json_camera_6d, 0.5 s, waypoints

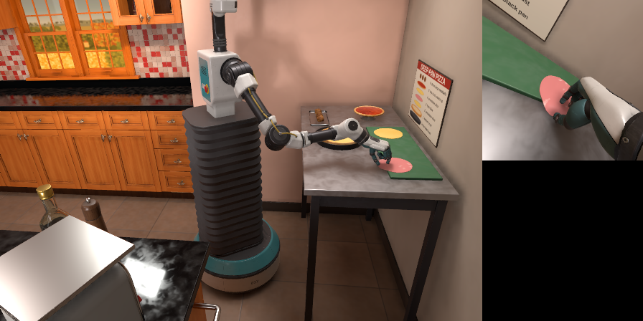R 626 6 1483, 33 87 36, 89 -16 -43, 12, tips 15 27 125, 15 66 125, 6 43 74, -10 40 66, -21 39 60. Base. Camera 740, -5 -89 -46
{"arm": {"position": [0.626, 0.006, 1.483], "rotation": [0.313, -0.465, 0.828, 0.891, -0.158, -0.426], "gripper": 0.012, "thumb": [0.015, 0.027, 0.125], "index": [0.015, 0.066, 0.125], "middle": [0.006, 0.043, 0.074], "ring": [-0.010, 0.040, 0.066], "little": [-0.021, 0.039, 0.060]}, "base": [0.000, 0.000, 0.000]}

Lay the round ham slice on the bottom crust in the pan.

{"arm": {"position": [0.631, 0.006, 1.480], "rotation": [0.314, -0.465, 0.828, 0.891, -0.156, -0.426], "gripper": 0.000, "thumb": [0.015, 0.037, 0.125], "index": [0.015, 0.056, 0.126], "middle": [0.006, 0.044, 0.074], "ring": [-0.010, 0.041, 0.066], "little": [-0.021, 0.039, 0.060]}, "base": [0.000, 0.000, 0.000]}
